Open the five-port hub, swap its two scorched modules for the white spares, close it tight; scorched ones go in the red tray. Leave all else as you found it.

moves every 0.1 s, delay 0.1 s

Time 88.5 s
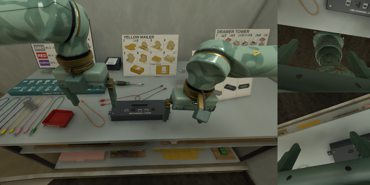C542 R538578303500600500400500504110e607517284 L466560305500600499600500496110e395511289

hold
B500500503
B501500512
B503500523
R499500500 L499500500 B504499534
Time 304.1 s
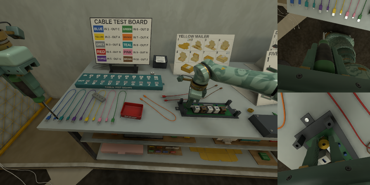C542 R568608347499600501531499595023e608539287 L423550307500600500600500494029e371513259

R501500498499446499500
R501500498499446499500
R501500499499446499500
R501500499499446500500
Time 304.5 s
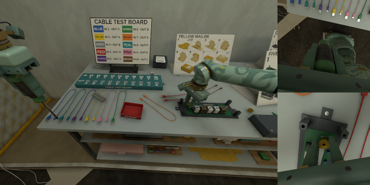C542 R568608347500600501450499587023e608536288 L423550307500600500600500494029e371513259

R501500499499446500500
R500500499499445499500
R500500499499451499500
R500500499500471499500
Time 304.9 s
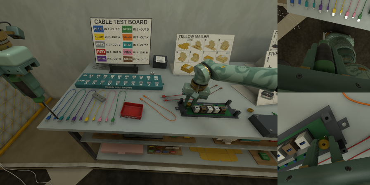C542 R568608346499600500402499521023e607534288 L423550307500600500600500494029e371513259

hold
R500500500500499500500
hold
hold
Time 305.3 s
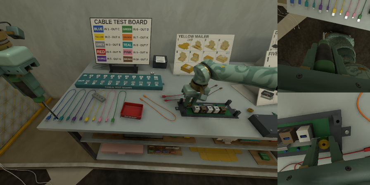C542 R568608346500600500400500496023e607533288 L423550307500600500600500494029e371513260

R500500500500500500510
R500500500500500500505
hold
R500499499
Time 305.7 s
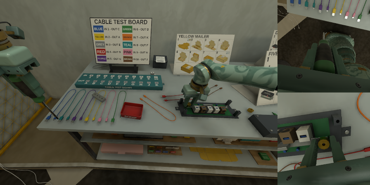C542 R568608346500600500400500496028e607533288 L423550307500600500600500494029e371513259

R500497499
R500491500
R500487500500505500503
R500491499500526500500
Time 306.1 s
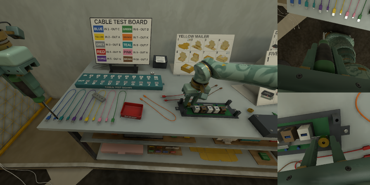C542 R568605347500600501400500497028e607532288 L423550307500600500600500494029e371513259

R500496499500545500500
R500498500500553500500
R500499499500555500500
R500500499501555500500
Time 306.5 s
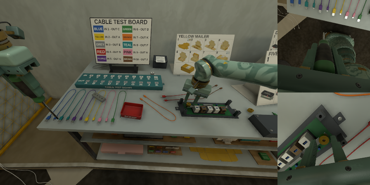C542 R568604346500600500420500560031e607533288 L423550307500600500600500494029e371513259

R500500499501554500500
R500500500500554500500
R500500500500554500500
R500499500501554500500
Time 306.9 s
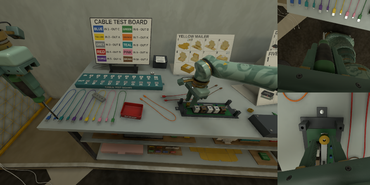C542 R568604346500600500491500600031e608535288 L423550307500600500600500494029e371513259

R500499499501554500500
R500500499500554500500e501510499
R500500500500554500500
R500500499501554500500
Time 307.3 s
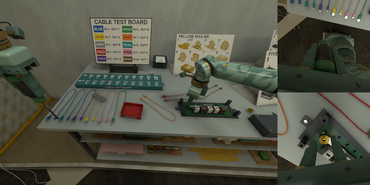C542 R568604346500600500568500574031e608538287 L423550307500600500600500494029e371513259

R500499499501555500500
R500499500501555500500
R500500499500554500500
R500500499500554500500
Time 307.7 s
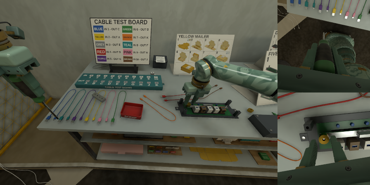C542 R568604346500600500600500498031e609542287 L423550307500600500600500494029e371513259

R500500500500554500500
R500499500500555500500
R500500499500554499500
R500500499501554499500
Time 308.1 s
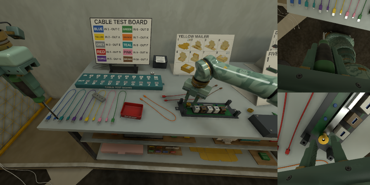C542 R568604346500600500566500425031e608545286 L423550307500600500600500494029e371513259

R500499500501554500500
R500499500500555500500
R500500499500554500500
R500500499500554500500
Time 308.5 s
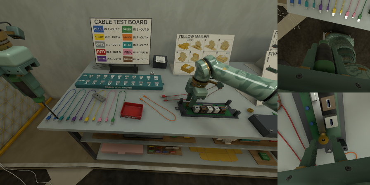C542 R568604346500600500488500401031e608549286 L423550307500600500600500494029e371513259

R500499499501554500500
R500500499501554500500
R500500499500554500500
R500499500500555500500
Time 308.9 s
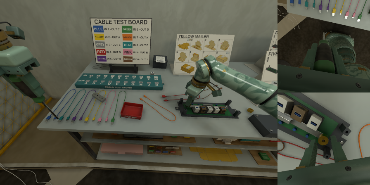C542 R568604346500600500419500442031e608554286 L423550307500600500600500494029e371513260

R500501500500550500500
R500507499500528500500e496514498
R500510499500508500500
R500508500500501500500
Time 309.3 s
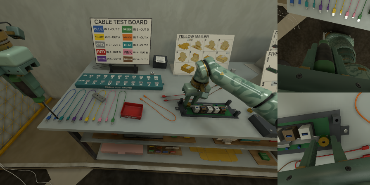C542 R568606346500600500400500496031e606559285 L423550307500600500600500494029e371513259

R500505500501500500469
hold
hold
hold
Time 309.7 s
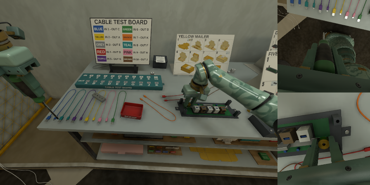C542 R568608346500600500400500496023e606561285 L423550307500600500600500494029e371513259

R499500499500494500500
R499500499500474500500
R499500499499455500500
R499500499499447500500
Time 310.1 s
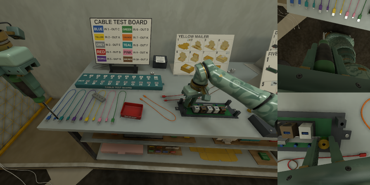C542 R568608347500600501405500470023e606560285 L423550307500600500600500494029e371513260

R499500499499445500500
R499500499499444500500
R499500499499445500500
R499500499500446500500
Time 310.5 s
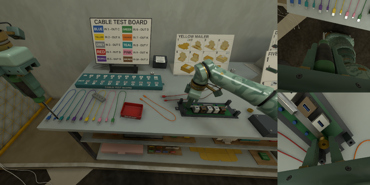C542 R568608347500600500459500409023e607555286 L423550307500600500600500494029e371513260

R499500499500445500500
R498500498499445500500
R498500498499445500500
R498500498499444500500
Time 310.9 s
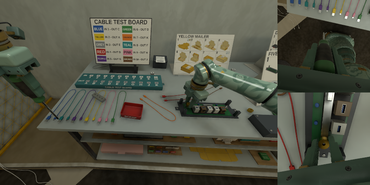C542 R568608347500600501539500408023e608550286 L423550307500600500600500494029e371513259

R499500498499445500500
R499500498499445500500
R499500497499445500500
R499500497499445500500
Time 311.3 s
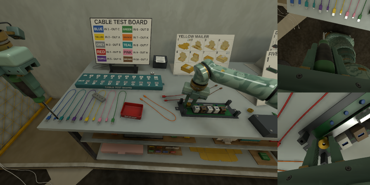C542 R568608347500600501595500468023e608546287 L423550307500600500600500494029e371513259

R499500497499445500500
R499500497499445500500
R500500497498445500500
R500500498498445499500
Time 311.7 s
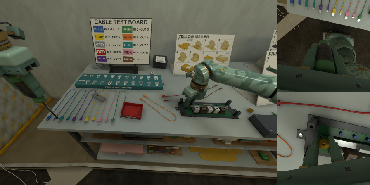C542 R568608347499600501587500549022e608543287 L423550307500600500600500494029e371513259

R500500498499445499500
R500500498500445500500
R500500498499445500500
R500500498499445500500
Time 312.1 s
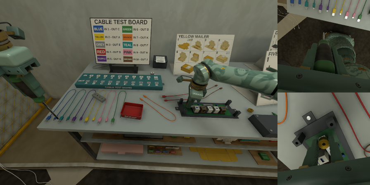C542 R568608347500600501521499598022e608539287 L423550307500600500600500494029e371513259

R500500498499446500500
R500499498499446500500
R500499499499445500500
R500499499499446500500
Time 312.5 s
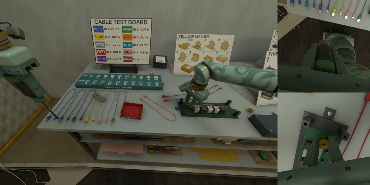C542 R568608347499600501442499581022e607536288 L423551307500600500600500494029e371513259

R500499499499446499500
R500499499500445499500
R500499499500451500500
R500499499499471500500
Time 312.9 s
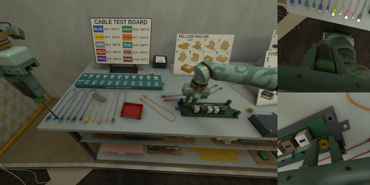C542 R568608347500600501401500512022e607534288 L423550307500600500600500494029e371513259

hold
R500499499500499500500
hold
R500499499500500500510
R500499499500500500505
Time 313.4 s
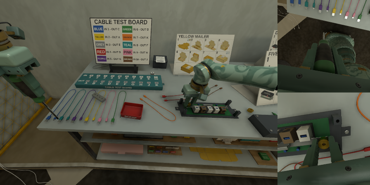C542 R568608346500600500400500496022e606533288 L423550307500600500600500494029e371513259

hold
R500500500
R500499500
R500493500
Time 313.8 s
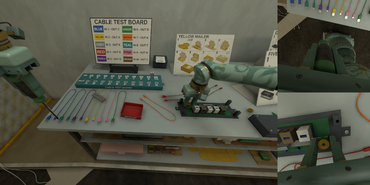C542 R568608346500600500400500496027e606533288 L423550307500600500600500494029e371513259

R500488500500505500504
R500490499500525500500
R500495499500545500500
R500499500500554500500
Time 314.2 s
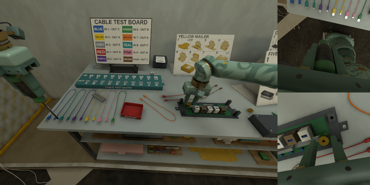C542 R568604347500600500403500522031e607532288 L423550307500600500600500494029e371513260

R500500499501554500500
R500499499501554500500
R500499499500554500500
R500500500500554500500
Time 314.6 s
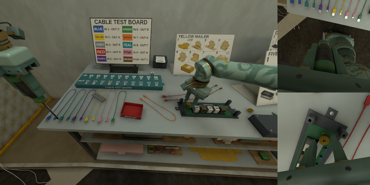C542 R568604346500600500451500587031e608534288 L423550307500600500600500494029e371513260

R500500500501555500500
R500500499501554500500e502510499
R500500499500554500500
R501499500500554500500
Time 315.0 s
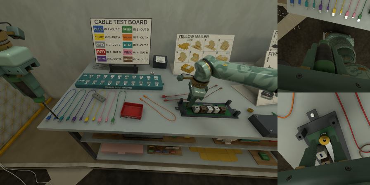C542 R568604346500600500532500595031e608537287 L423550307500600500600500494029e371513260

R500499500501554500500
R500500499501555500500
R500500499500555500500
R500499500500554500500
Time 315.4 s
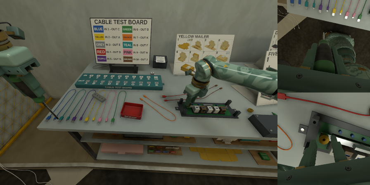C542 R568604346500600500592500539031e609540287 L423550307500600500600500494029e371513260

R500500500500554500500
R500500499501554500500
R500500499500554499500
R500499499500554500500
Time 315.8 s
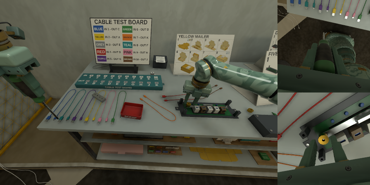C542 R568604346500600500591500458031e609544286 L423550307500600500600500494029e371513259

R499499500501554500500
R500500500500554500500
R500500500500554500500
R500500499500554500500
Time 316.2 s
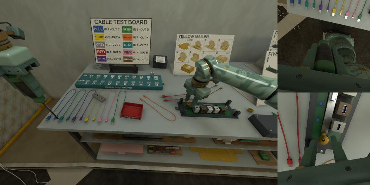C542 R568604347499600500530500404031e608547286 L423550307500600500600500494029e371513260

R500499499500554500500
R500499499500554500500
R500500499501555499500
R500500499501554499500
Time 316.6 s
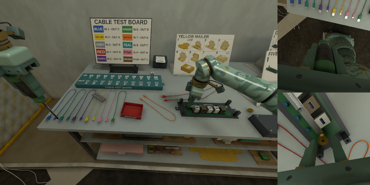C542 R568604346500600500449500414031e608552286 L423550307500600500600500494029e371513259

R500500499500554500500
R500499500500554501500
R500500500500549500500
R500506499500529500500e496513499
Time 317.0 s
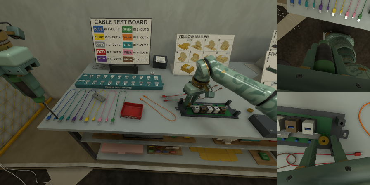C542 R568604346500600500402500479031e607556285 L423550307500600500600500494029e371513259

R500509499e497512498
R500508500
R499505500500500500469
hold
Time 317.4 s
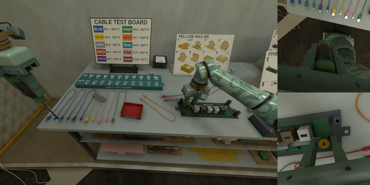C542 R568608347500600500400500496031e605561285 L423551307500600500600500494029e371513260

hold
hold
hold
hold
